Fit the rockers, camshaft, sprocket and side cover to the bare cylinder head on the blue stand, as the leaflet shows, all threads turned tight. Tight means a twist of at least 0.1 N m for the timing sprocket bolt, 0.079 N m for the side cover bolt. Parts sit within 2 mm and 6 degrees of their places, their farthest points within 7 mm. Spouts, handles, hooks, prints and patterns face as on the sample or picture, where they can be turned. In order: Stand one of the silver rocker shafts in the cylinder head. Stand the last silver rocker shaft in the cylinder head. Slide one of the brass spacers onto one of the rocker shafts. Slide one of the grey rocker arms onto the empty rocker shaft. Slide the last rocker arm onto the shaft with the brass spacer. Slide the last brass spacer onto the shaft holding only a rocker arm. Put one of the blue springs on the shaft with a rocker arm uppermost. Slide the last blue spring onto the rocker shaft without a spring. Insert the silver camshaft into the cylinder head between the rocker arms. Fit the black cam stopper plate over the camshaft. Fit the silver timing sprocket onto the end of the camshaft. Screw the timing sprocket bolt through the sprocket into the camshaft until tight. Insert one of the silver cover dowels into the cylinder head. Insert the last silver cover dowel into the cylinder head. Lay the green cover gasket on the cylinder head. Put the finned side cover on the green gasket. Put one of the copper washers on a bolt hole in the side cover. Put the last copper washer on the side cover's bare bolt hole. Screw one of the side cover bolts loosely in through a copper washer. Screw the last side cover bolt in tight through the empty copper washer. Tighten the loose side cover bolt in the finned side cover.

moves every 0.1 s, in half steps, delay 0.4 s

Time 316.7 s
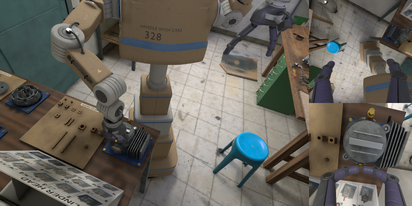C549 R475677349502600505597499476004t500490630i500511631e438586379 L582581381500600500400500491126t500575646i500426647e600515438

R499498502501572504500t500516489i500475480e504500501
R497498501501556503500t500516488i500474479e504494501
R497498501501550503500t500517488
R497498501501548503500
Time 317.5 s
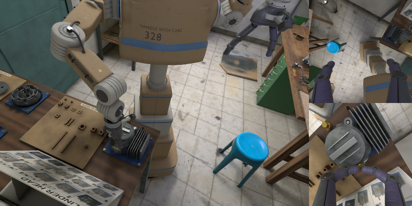C549 R475677349502600505544504410004t500490631i500510631e439585379 L582581381500600500400500491126t500575646i500426647e600515439

R499498504501536503500
R499498504499524502500
R499498504499518502500
R499498504500500500500
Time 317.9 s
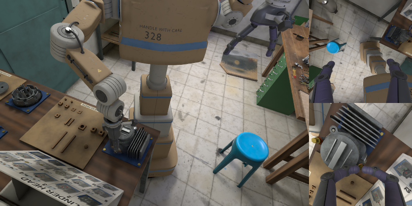C549 R475677349502600505511505401004t500490631i500510631e438586379 L582581381500600500400500491126t500575646i500426647e600515439

hold
hold
hold
hold
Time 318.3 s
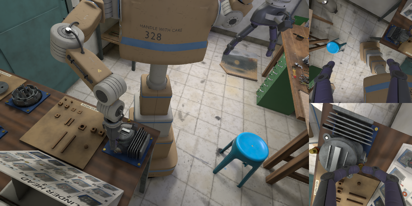C549 R475677349502600505491505400004t500490631i500511631e438586379 L582581381500600500400500491126t500575646i500426647e601515439

Rt500516488i500474480
Rt500508495i500487492
Rt500499500i500500501
Rt500497500i500502500
Rt500495500i500505500
Rt500495500i500506500
R501496503i500504500
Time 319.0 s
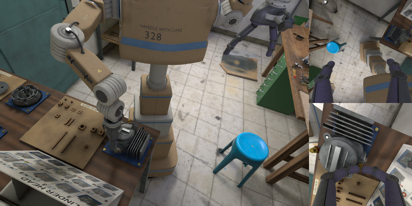C549 R475677349502600505494505400004t500490631i500510631e438586379 L582581381500600500400500491126t500575646i500426647e601515439

Ri500501500
hold
R501488503i500499499
R499478502
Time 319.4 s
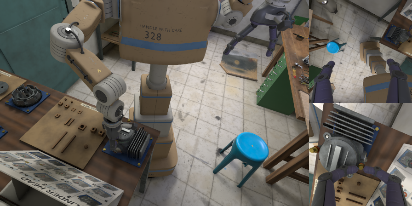C549 R475677349502600505494505400013t500485630i500515631e438586379 L582581381500600500400500491126t500575646i500426647e601515439

R499472502
R501472504
R501480504
hold
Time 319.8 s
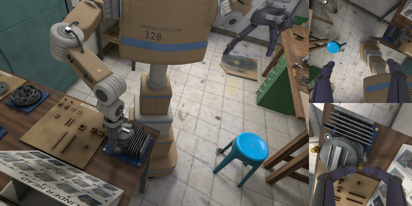C549 R475676349502600505494505400015t500484631i500515631e438585379 L582581381500600500400500491126t500575646i500426647e601515439

R499496504
hold
R501496503500498500500
R501492504500484500500e509488499
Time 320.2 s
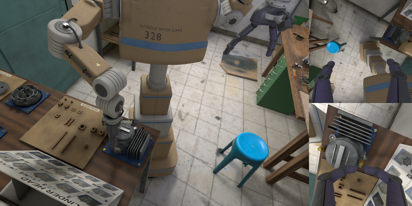C549 R475672349502600505494505400015t500484631i500515630e437583379 L582581381500600500400500491126t500575646i500426647e601515439

R502484507500466500500e510472497
R503484510498444499500e513472500
R506488515498426499500e513476500
R507492517499418502500
R505494516499418502500
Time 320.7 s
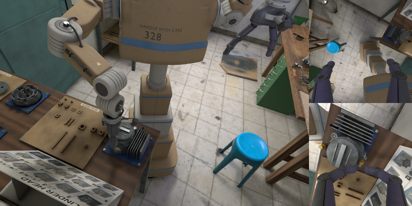C549 R475671349502600505502505400015t500484631i500515630e437582379 L582581381500600500400500491126t500575646i500426647e601515439

R506496519500416500500
R506498519500416500500
R506496519498416499500
R506498519498414499500
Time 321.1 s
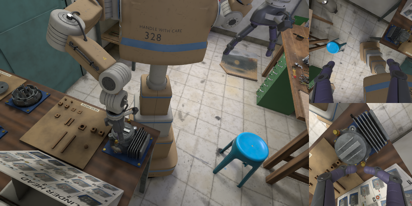C549 R476669351498600504553504415015t500484631i500515630e439576379 L582581381500600500400500491126t500575646i500426647e600515439

R506498519501416498500
R506496519501416498500
R506496519500414500500
R505498516500416500500
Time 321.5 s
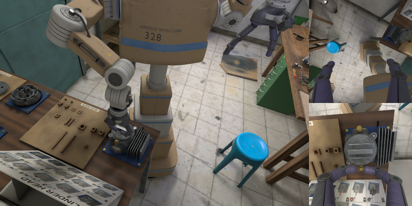C549 R478669355496600502592504462015t500484631i500515630e441573380 L582581381500600500400500491126t500575646i500426647e600515439

R505498516500418500500e510482501
R506496519501416498500e508478503
R506496519501416498500e506484502
R506498519500416500500e502496501
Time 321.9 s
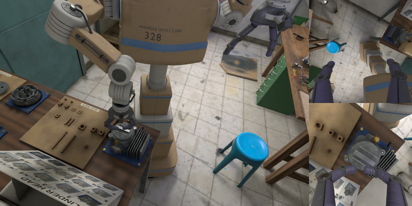C549 R479669358496600500597504522015t500484631i500515630e441570380 L582581381500600500400500491126t500575646i500426647e600515439

R507496517500416500500e500502500
R507496517501416498500e494504500
R506496519501416498500
R506498519500414500500
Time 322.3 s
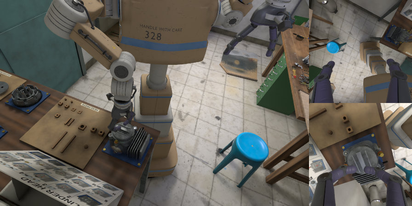C549 R480669361497600498566503575015t500484631i500515630e442566381 L582581381500600500400500491126t500575646i500426647e601514438

R507498517500416500500e500502500
R506498519502416501500e496506499
R506498519502418501500e500498500
R506496519500416500500e510492501
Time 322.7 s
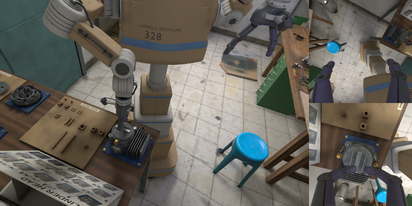C549 R481669365499600497511503599015t500484631i500515630e441565381 L582581381500600500400500491126t500575646i500426647e601514439

R506496519500416500500e500500500
R506496519500414500500e503506499
R507498517502416501500e504498499
R507498517502416501500e515492501
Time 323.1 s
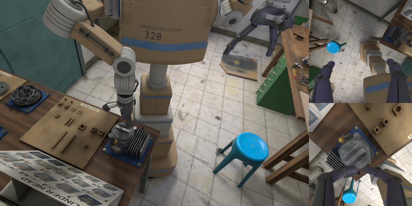C549 R483669368500600498451502587015t500484631i500515630e441565381 L582581381500600500400500491126t500575646i500426647e601515439

R506498519500416500500e512490502
R506496519500416500500e503504499
R504500518500414500500
R503504516499416502500
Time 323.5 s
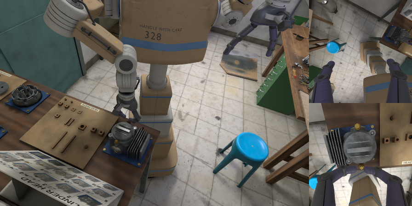C549 R484669371501600499410501543015t500484631i500515630e442564381 L582581381500600500400500491126t500575646i500426647e601515439

R502510511499426502500
R502512507500436500500e506520496
R501510503500458500500e498522495
R499504502e497514497
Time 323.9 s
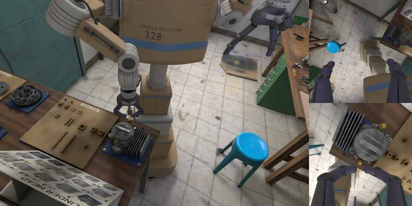C549 R485669375501600499402500482015t500484631i500515630e443564381 L582581381500600500400500491126t500575646i500426647e600515439

hold
hold
R499508504500500500500
R499518504
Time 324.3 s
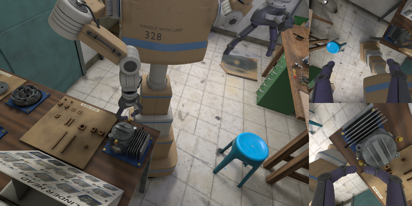C549 R486672376500600499416499446015t500484631i500515630e445566380 L582581381500600500400500491126t500575646i500426647e601515438

R501522503
R499518502
R499510502500498500500
hold
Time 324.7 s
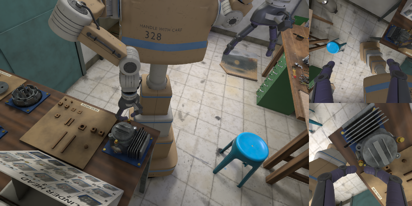C549 R486673376500600500416500445015t500484631i500515630e445567380 L582581381500600500400500491126t500575646i500426647e601515439

hold
hold
Rt500505499i500495500
R499498502500502500500
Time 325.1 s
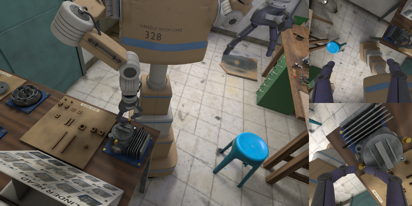C549 R486677376500600500417500445015t500484631i500515630e445570379 L582581381500600500400500491126t500575646i500426647e601515439

Rt500505500i500495500
R499498502500508500500t500503500i500498500
R499498502500544500500t500503500i500501500
R501498503500582500500t500504500i500501500
R499498502500602500500t500503497i500493496
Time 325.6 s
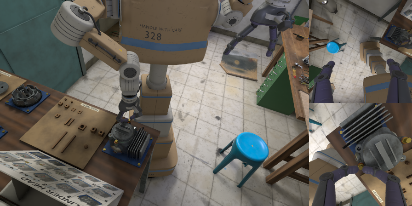C549 R486677376500600500416500445007t500488630i500511631e445570379 L582581381500600500400500491126t500575646i500426647e601515439

R497498501500608500500t500506495i500485492
R497498501500608500500t500509492i500480488
R499498502500606500500t500511492i500482488e492514499
R500498500500608500500i500482488
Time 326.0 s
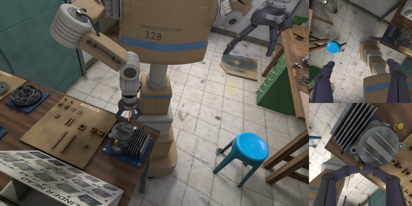C549 R486677376500600500402500482005t500491631i500513631e444572379 L582581381500600500400500491126t500575646i500426647e601515439

R499498502499610502500
R499498502499610502500
R497498501500608500500e494512500
R497498501500608500500
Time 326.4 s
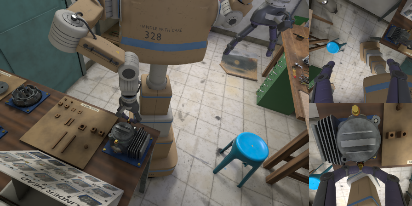C549 R486677376500600500417500556005t500489630i500511631e442576379 L582581381500600500400500491126t500575646i500426647e600515439

R497498501500606500500
R497498501500608500500
R497498503500610500500
R497498503500610500500
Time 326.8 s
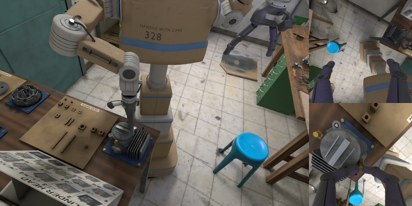C549 R486677375500600499483501598005t500489630i500511631e440579379 L582581381500600500400500491126t500575646i500426647e600515439

R497498503500608500500e500502500 Le497502497
R497498503500606500500e503492499
R497498503500608500500
R498498506500608500500e500504500
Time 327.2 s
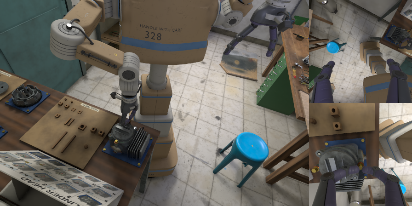C549 R486677375500600499558501582005t500489630i500511631e439583379 L582581381500600500400500491126t500575646i500426647e601515438

R498498506500608500500e503494499 Le500500494
R498498506500606500500
R498498506500608500500e500502500
R498498506501608498500e501494498
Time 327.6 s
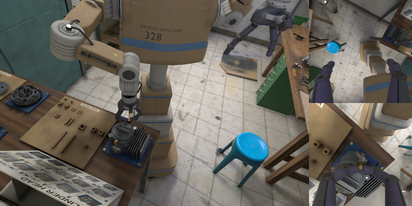C549 R486677375500600499599500516005t500489630i500511631e438584379 L582581381500600500400500491126t500575646i500426647e600515439

R500498506500606500500
R501498504500608500500
R501498504501602498500
R501498504501566498500
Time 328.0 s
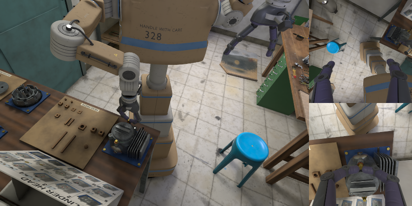C549 R486677375499600499581500441005t500489630i500511631e439584379 L582581381500600500400500491126t500575646i500426647e601514439

R501498504500526500500
Re507494498
hold
hold
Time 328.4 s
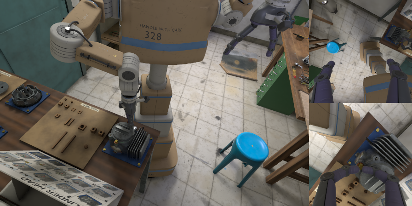C549 R486677375500600500521500402005t500489630i500511631e438585379 L582581381500600500400500491126t500575646i500426647e601514439

Rt500509494i500486492
R501498504500498500500t500503498i500495498
Rt500499500i500501500
R501498504500490500500t500496500i500503500
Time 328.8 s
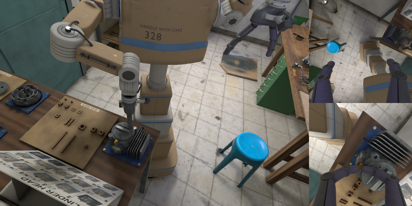C549 R486677375500600499516500401005t500489630i500511631e438585379 L582581381500600500400500491126t500575646i500426647e601515439

R501498504500454500500i500504500
R499496502500416500500i500503500
R499496502500396500500i500501500
R499498502500390500500e509480499
R499498502500388500500
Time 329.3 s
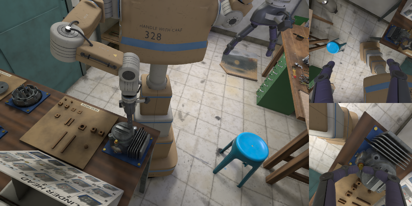C549 R486677376500600500523500403009t500487630i500513631e438585379 L582581381500600500400500491126t500575646i500426647e601514439

R500496500500390500500
R499496502500388500500
R499498502500390500500
R499498502500388500500e511478499
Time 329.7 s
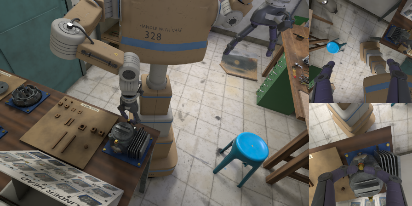C549 R485677376499600499583500444013t500485630i500515631e439582379 L582581381500600500400500491126t500575646i500426647e600515439

R499498502500388500500
R500496500500390500500
R501498503500392500500
R501496503500390500500
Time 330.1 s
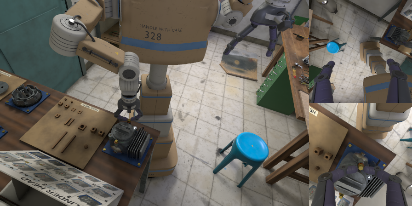C549 R485677376500600499598501522013t500485630i500515631e440579379 L582581381500600500400500491126t500575646i500426647e600515439

R499496502500390500500e510478501
R499498502500390500500
R501498503500388500500
R501496503498388499500
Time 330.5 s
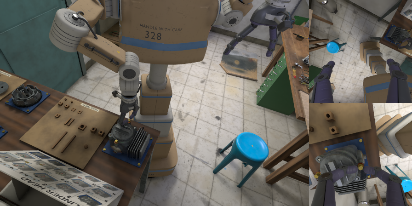C549 R486677376500600499552501586013t500485630i500515631e442575379 L582581381500600500400500491126t500575646i500426647e601514438

R499496502498392499500e502496501
R499498502500392500500
R499498502500390500500e498506499
R501498503500388500500
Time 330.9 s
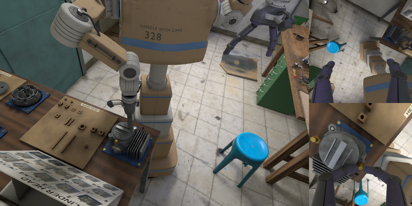C549 R486677375500600499473500596013t500485630i500515631e445571379 L582581381500600500400500491126t500575646i500426647e600515439

R501498504500388500500e504502499
R499498504500390500500e498504499
R499498502500392500500
R499498502500392500500e498504499
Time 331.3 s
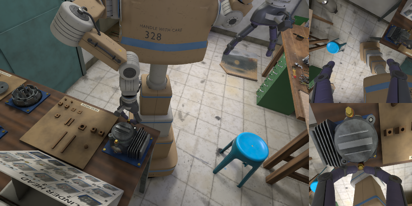C549 R486677375500600499413501548013t500485630i500515631e445570379 L582581381500600500400500491126t500575646i500426647e600515439

R499496502500398500500
R499498504500436500500
R499498504498474499500
hold
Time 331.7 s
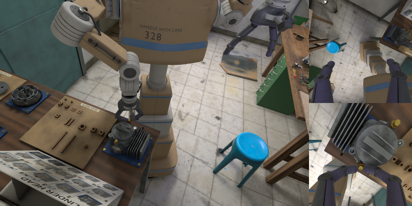C549 R486677376500600500405500470013t500485630i500515631e445571379 L582581381500600500400500491126t500575646i500426647e600515439

R499496502500500500500
hold
hold
Rt500506500i500495500
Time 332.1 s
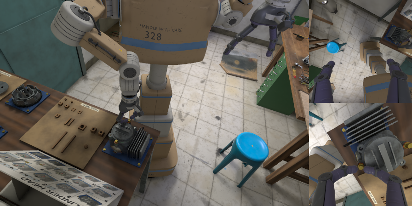C549 R486677376500600499423499436013t500485630i500515631e446570379 L582581381500600500400500491126t500575646i500426647e601515439

R501500503
Ri500495500
R499498502500508500500t500499499i500499499
R499498502500546500500t500503497i500492496
R499500502500586500500t500508494i500486491
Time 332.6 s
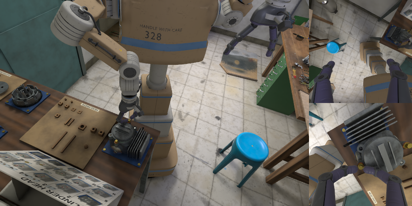C549 R486677376500600500423500436010t500487630i500514631e445570379 L582581381500600500400500491126t500575646i500426647e601515439

R499498502500604500500t500511493i500482488
R499498502500610500500
R499498502500610500500
R499498502500608500500
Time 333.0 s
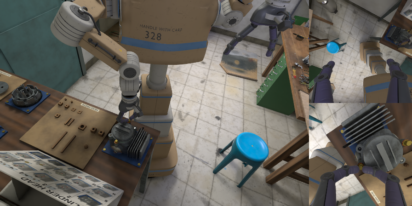C549 R486677376500600500415500447006t500489630i500511631e445571379 L582581381500600500400500491126t500575646i500426647e601515439

R499498502500612500500
R499498502500612500500
R499498502500610500500e496514501
R499498502500610500500
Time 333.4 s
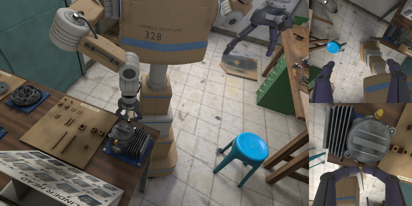C549 R486677375500600500402500521005t500489630i500511631e442575379 L582581381500600500400500491126t500575646i500426647e601515439

R499498502500612500500
R499500502500610500500
R499500504500610500500
R499498504500612500500e498514499
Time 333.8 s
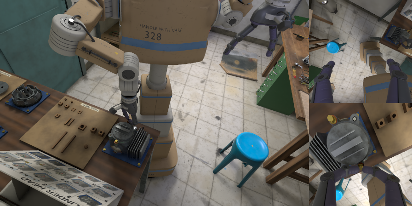C549 R486677375500600500448501585005t500490630i500511631e440579379 L582581381500600500400500491126t500575646i500426647e600515439

R499500504500608500500
R499500504500610500500e505498498
R499498504502610501500
R499498504502608501500e504502499
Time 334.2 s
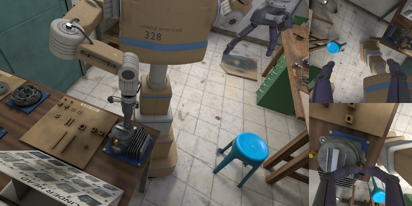C549 R486677375500600499527501596005t500490630i500511631e438583379 L582581381500600500400500491126t500575646i500426647e600515439

R499500504500608500500e502494501 Le500498494
R499500504498610499500
R499498504500612500500e500504500
R499498504501610498500e502496501 Le496500494
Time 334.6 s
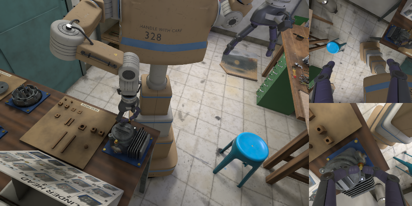C549 R486677375500600499588501547005t500490630i500511631e439584379 L582581381500600500400500491126t500575646i500426647e600515439

R499500504500612500500
R499498504500610500500
R499498504500608500500e493514502
R499500504500602500500
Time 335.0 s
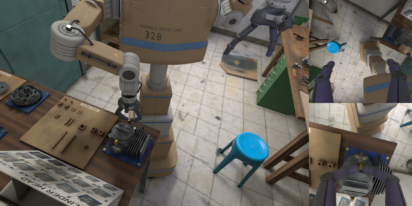C549 R486677376500600499596500471005t500490630i500511631e439584379 L582581381500600500400500491126t500575646i500426647e601514438

R499500504500566500500
hold
hold
hold
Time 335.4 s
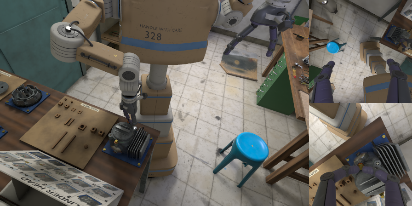C549 R486677376500600500545500411005t500490630i500512631e438585379 L582581381500600500400500491126t500575646i500426647e601515439

Rt500506497i500490495
R499498504497498501500t500500501i500499500
R499500504495498502500t500498500i500502500
R499500504493498502500t500496500i500503500e504522501
R499500504493498502500i500503500e497534503
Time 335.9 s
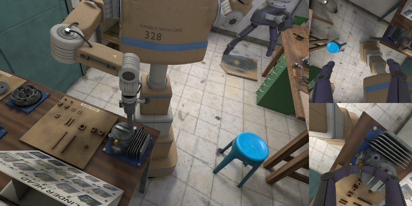C549 R486677376500600500517500401005t500490630i500512631e438586379 L582581381500600500400500491126t500575646i500426647e600515439

R499498502493492502500e499532504
R501496503497456503500e507492498
R501496503501416504500e517446493
R499496502502394507500e519442494
